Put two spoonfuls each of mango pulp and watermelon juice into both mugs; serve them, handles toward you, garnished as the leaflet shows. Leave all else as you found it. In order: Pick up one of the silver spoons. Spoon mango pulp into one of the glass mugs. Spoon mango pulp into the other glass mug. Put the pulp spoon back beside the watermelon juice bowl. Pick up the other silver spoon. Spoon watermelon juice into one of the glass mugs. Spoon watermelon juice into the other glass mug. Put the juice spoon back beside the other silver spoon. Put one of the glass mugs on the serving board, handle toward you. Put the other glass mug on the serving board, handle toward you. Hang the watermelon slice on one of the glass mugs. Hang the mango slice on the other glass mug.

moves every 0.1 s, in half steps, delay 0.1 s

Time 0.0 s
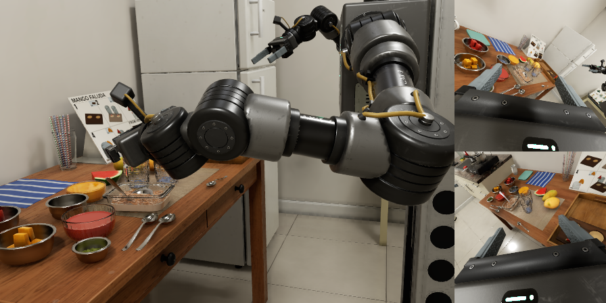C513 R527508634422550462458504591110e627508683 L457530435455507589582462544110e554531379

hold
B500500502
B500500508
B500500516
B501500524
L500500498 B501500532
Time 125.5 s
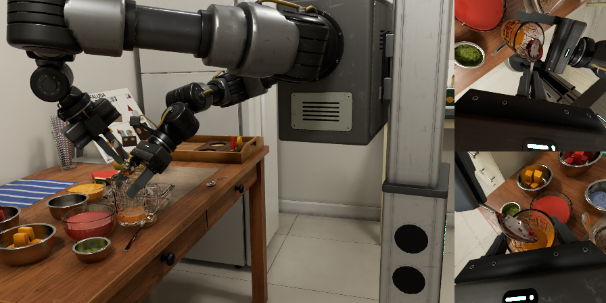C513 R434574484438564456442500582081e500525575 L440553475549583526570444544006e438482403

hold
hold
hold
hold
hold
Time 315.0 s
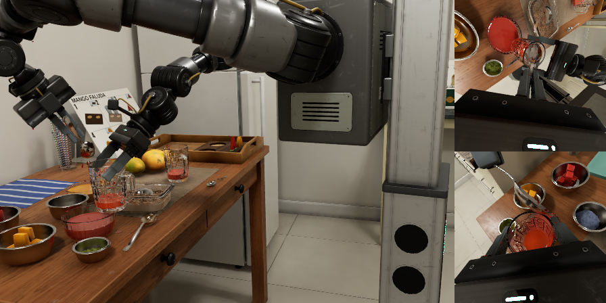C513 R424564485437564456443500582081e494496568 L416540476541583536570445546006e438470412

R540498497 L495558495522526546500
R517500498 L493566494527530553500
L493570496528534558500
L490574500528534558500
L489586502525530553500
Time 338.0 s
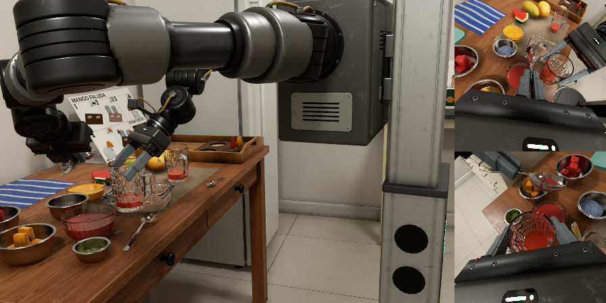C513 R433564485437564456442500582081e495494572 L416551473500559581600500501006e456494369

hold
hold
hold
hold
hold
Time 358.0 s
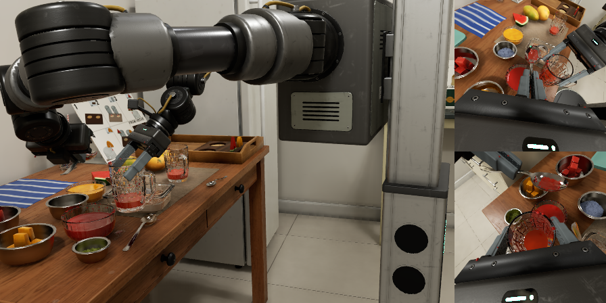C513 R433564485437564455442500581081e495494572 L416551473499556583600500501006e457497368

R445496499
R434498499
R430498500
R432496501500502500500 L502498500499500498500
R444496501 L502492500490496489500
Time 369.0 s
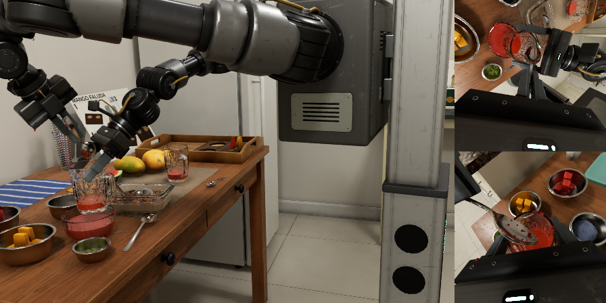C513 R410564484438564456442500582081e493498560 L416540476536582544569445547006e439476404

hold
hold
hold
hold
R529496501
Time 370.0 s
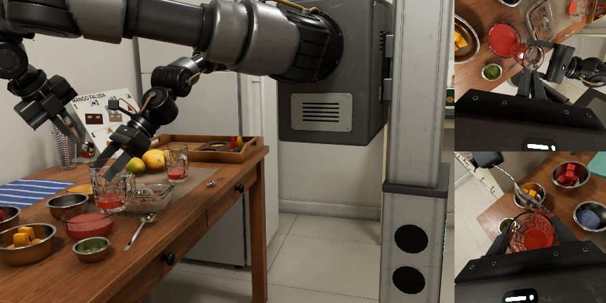C513 R424564485437564456442500582081e494496568 L416540476536582544570445546006e439476403

R539498499 L497556495522528546500
L495568495524532555500
L491572496528534558500
L490574498528532558500
L490586500525530553500
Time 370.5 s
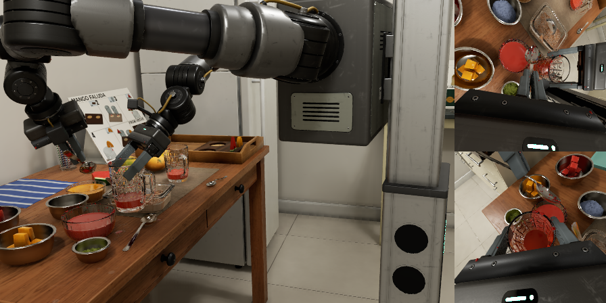C513 R433564485437564456442500582081e495494572 L414554475515584552593471520006e443484390

L489598502520524546500
R502496500 L490600506514516528500
L492592506
L496572507501502504500e490528518
L500556508498500501500
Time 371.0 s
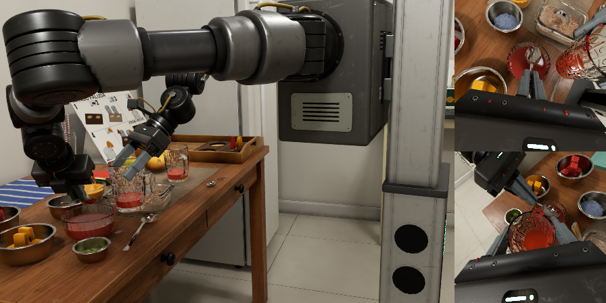C513 R433564485437564456442500582081e495494572 L412576476500578563600499501006e445498384

L501538506
L503530507498500501500
R502498500 L501524504498500501500
L501520506
L501512504
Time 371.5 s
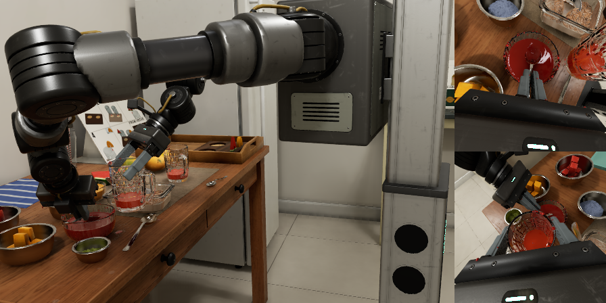C513 R433564485437564456442500582081e495494572 L412587478499579561600500501006e443502388

L501504502
hold
L502498499506500499500
L503480497544500498500
L502454490581500498500
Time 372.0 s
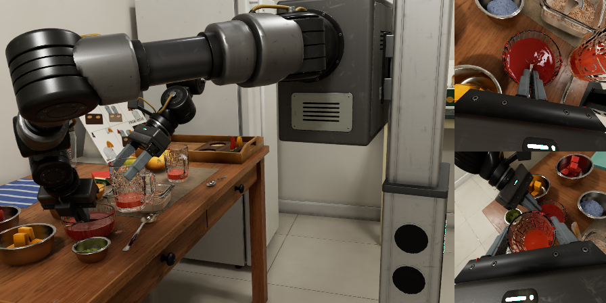C513 R433564485437564456442500582081e495494572 L412588479499578562600500501006e443503389

L500420482569498502500
L501394486
L507386497503500503500
L513398499492502500500
L514412491
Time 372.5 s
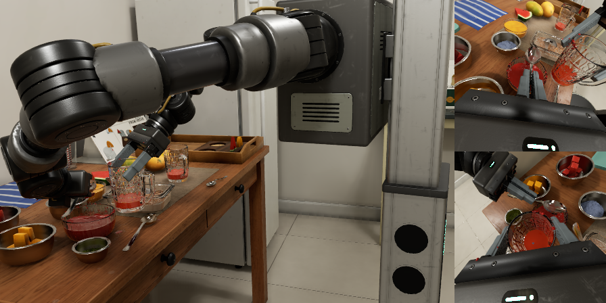C513 R433564484438564456442500582081e495494572 L412569476499550587600500501006e453506373

L514422485496500499500e516462475
L512438484
L511450488
L508470494
hold
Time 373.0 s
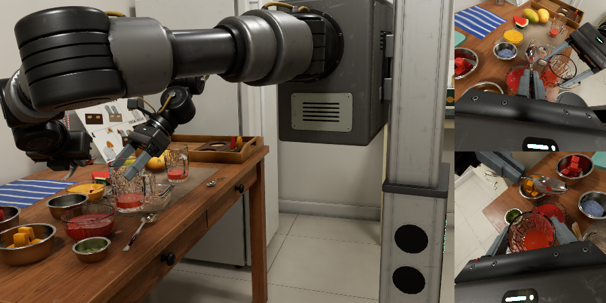C513 R433564484438564456442500582081e495494572 L415553473499553585600500501006e458498367

hold
hold
hold
hold
hold
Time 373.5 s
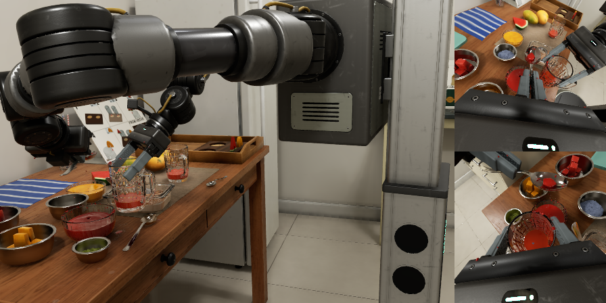C513 R433564485438564456442500582081e495494572 L416550473499553585600500501006e458497367

hold
hold
hold
hold
hold
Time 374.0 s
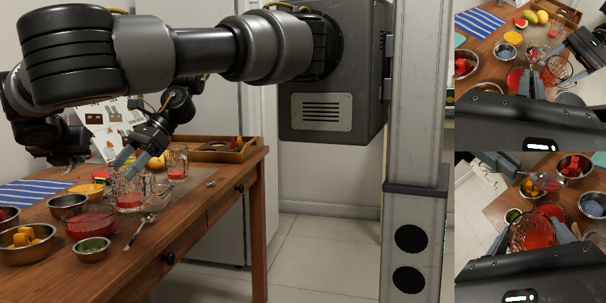C513 R433564485437564456442500582081e495494572 L416550473499553585600500501006e458497367

hold
hold
hold
hold
hold
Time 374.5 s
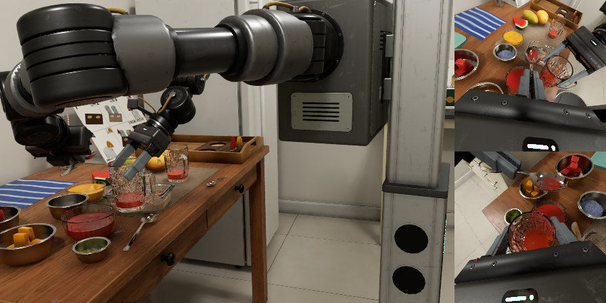C513 R433564485437564456442500582081e495494572 L416550473499553585600500501006e458497367

hold
hold
hold
hold
hold
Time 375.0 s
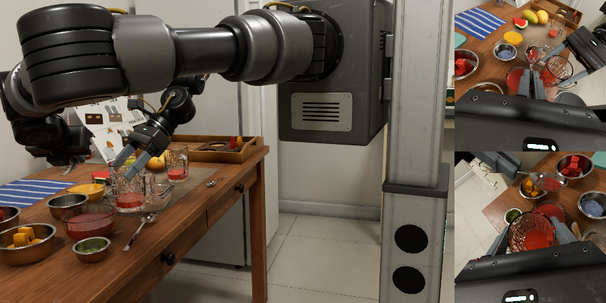C513 R433564485437564456442500582081e495494572 L416550473499553585600500501006e458497367

hold
hold
hold
hold
hold
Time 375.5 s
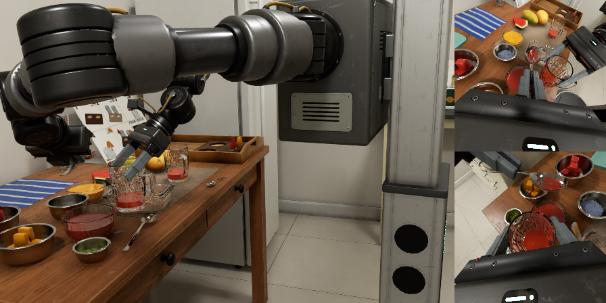C513 R433564485437564456442500582081e495494572 L416550473499553585600500501006e458497367

hold
hold
R484498500
R465498500
R444498501
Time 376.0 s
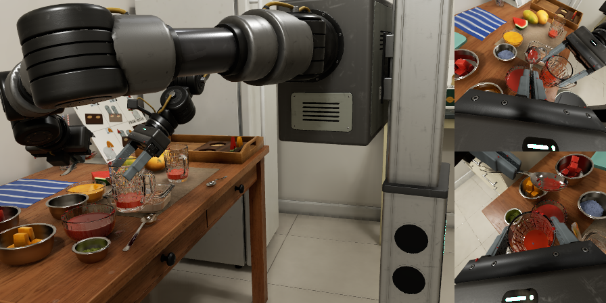C513 R432564485438564456442500582081e495494571 L416550473499553585600500501006e458497367

R434496501
R430496502
R432496501 L502498500499500498500
R444496501 L504492501490496489500
R459496501 L504486501482492479500
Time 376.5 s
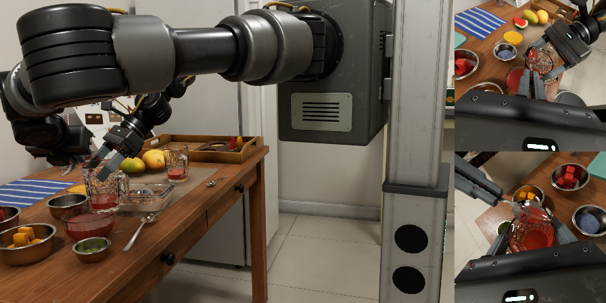C513 R416564485438564456442500581081e493497564 L416550473499553585600499501006e458497367

R477496501 L505482503476488472500
L505482503475488467500
L505480505473488467500
L503482505473488467500
L501482504473486467500
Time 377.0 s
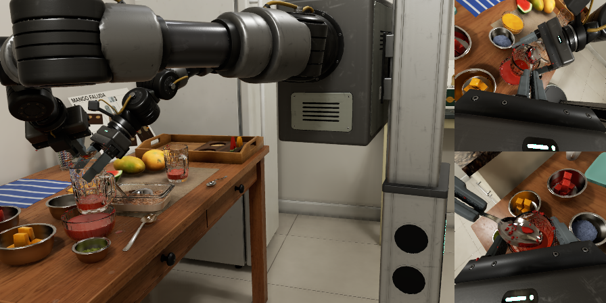C513 R410564485438564456442500582081e493498560 L417547473507567574597478512006e453492373

L501482504473486467500
L501482506473488467500
L500482508473488467500
L498482508473488467500
L498484508473488467500e471460573
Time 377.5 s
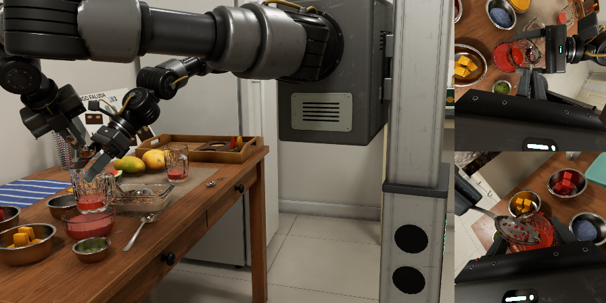C513 R410564485438564456442500582081e493498560 L416543475520579558585456530006e445484386

L498486508474490469500e474460574
L499488506477490474500
L499492504485494484500
hold
hold
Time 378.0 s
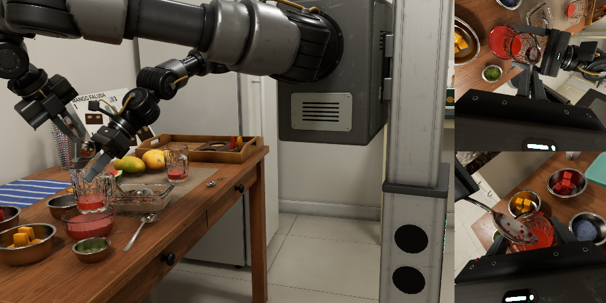C513 R410564485438564456442500582081e493498560 L416539476535582545569445546006e439476402

hold
hold
hold
hold
hold
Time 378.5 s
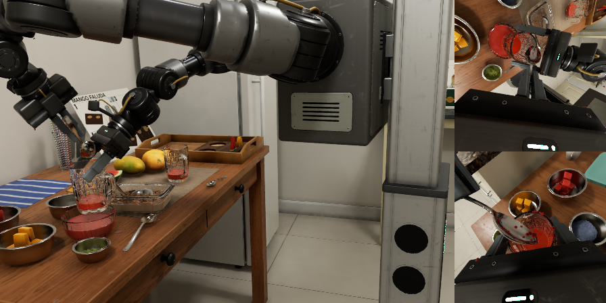C513 R410564485438564456442500582081e493498560 L416539476535582545569445547006e439476403

hold
hold
R528498502
R557498501
R584496501
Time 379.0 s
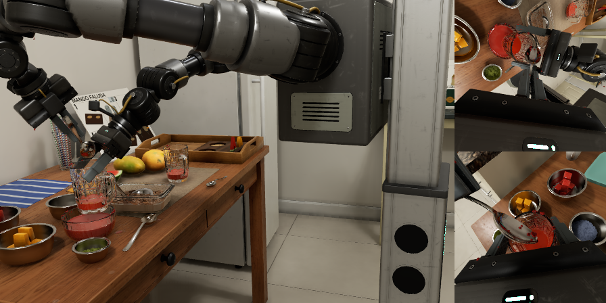C513 R412564485438564456442500582081e493498561 L416540476535582545569445547006e439476403

R592496501 L502500500501502502500
R586498500 L500518498507510516500
R568498499 L499540498515518532500
R539498499e503492513 L497558495522526546500
R517498498e503492505 L495566495526530555500
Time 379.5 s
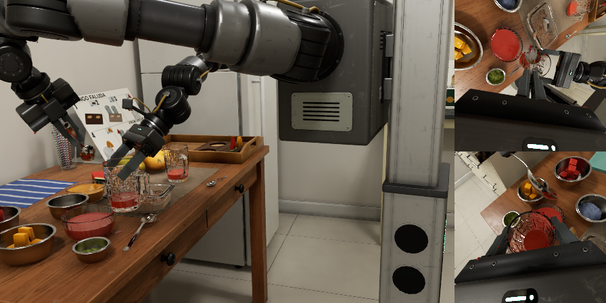C513 R431564485437564456442500582081e495495571 L415543476530584546577451540006e440479399

Re499494498 L493570496527534560500
L492574498528534558500
L490588500525530553500
L487596503521524544500
L491600504512516527500
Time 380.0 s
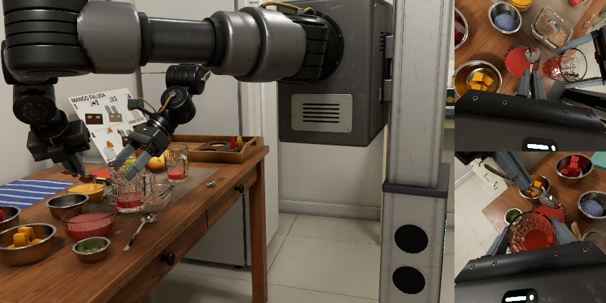C513 R433564485438564456442500582081e495494572 L414559475507581558598484511006e445491384

L494590507e495542511
L496572507501502504500e490528518
L498556508500500502500
L501540506498498501500
L503528507
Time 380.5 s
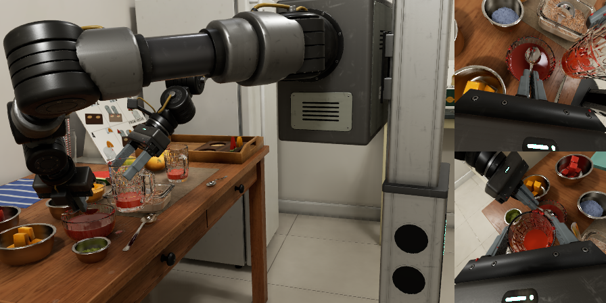C513 R433564485437564456442500582081e495494572 L412581477500578563600500500006e444501386

L501522506498500501500
L501520506
L501512504
L501504502
R502498500
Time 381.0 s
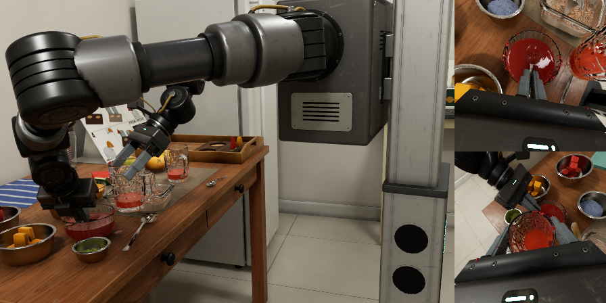C513 R433564485437564456442500582081e495494572 L412588478499579562600500501006e443504388

L502496500506500499500
L503478497544500498500
L500452490582500499500
L501422480569498502500
L504398484532500503500
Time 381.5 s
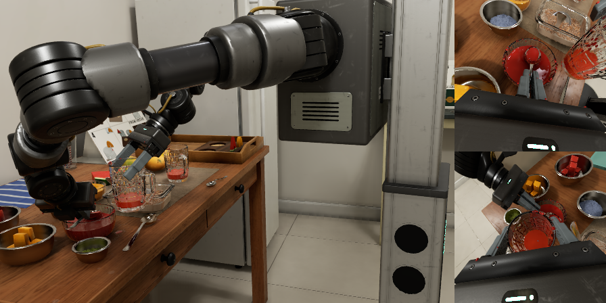C513 R433564485437564456442500582081e495494572 L412584479500561580600499501006e448509380

L509388496502500500500
L513396499492500500500
L514408491
L514422485e516462475
L512438482498502500500e515468481
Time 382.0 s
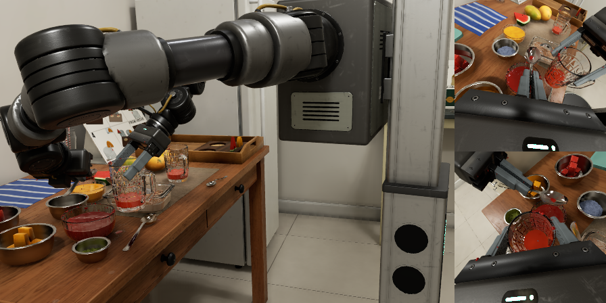C513 R433564485437564456442500582081e495494572 L414560476499552585600500501006e455502370

L511452488e512482484
L508472494e509494490
hold
hold
hold
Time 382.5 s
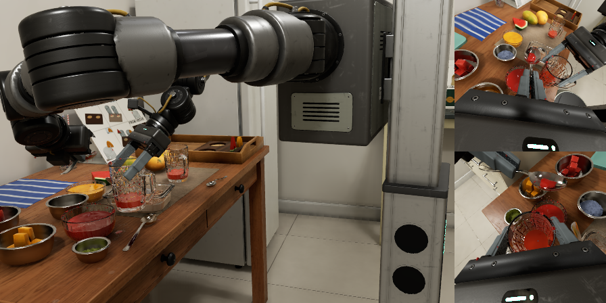C513 R433564485437564456442500582081e495494572 L416550473499553585600500501006e458498367

hold
hold
hold
hold
hold
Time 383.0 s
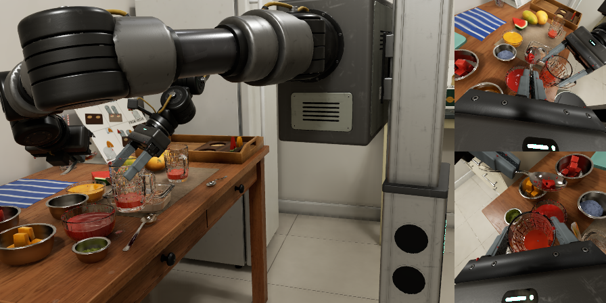C513 R433564485437564456442500582081e495494572 L416550473500553585600500501006e458498367

hold
hold
hold
hold
hold
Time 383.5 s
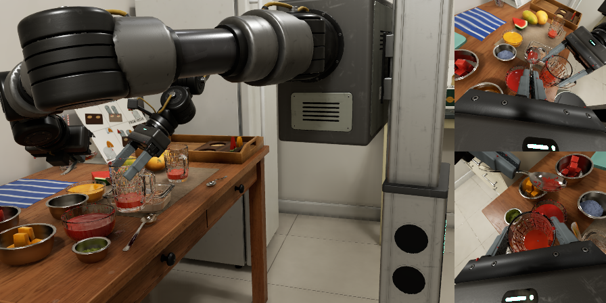C513 R433564485437564456442500582081e495494572 L416550473500553585600500501006e458498367

hold
hold
hold
hold
hold
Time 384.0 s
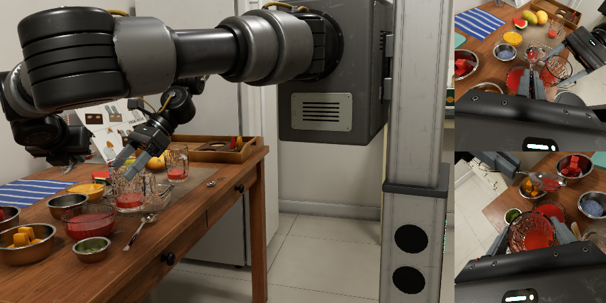C513 R433564485437564456442500582081e495494572 L416550473500553585600500501006e458498367

hold
hold
hold
R484496500
R465496500
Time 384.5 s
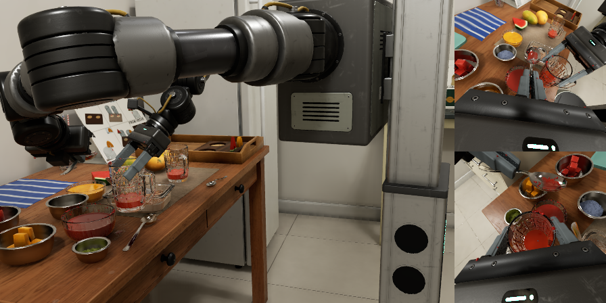C513 R433564485437564456442500582081e495494572 L416550473500553585600500501006e458498367

R445498499
R436498500
R430496502
R432496503 L502496500500500498500
R442496501 L504492501492496490500
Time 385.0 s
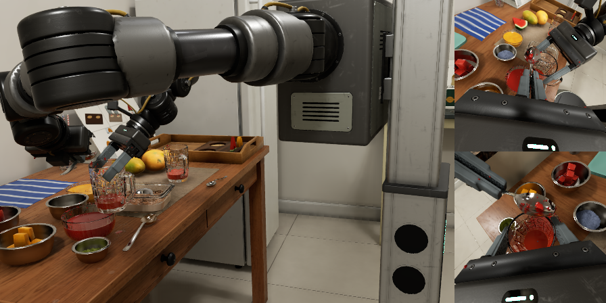C513 R420564485438564456442500582081e494496566 L416550473500553585600500501006e458498367

R459496501 L504486501483490477500
R479496501 L503482503476488472500
R493496503 L505482505473488467500
L505482505473488467500
L503482505473488467500
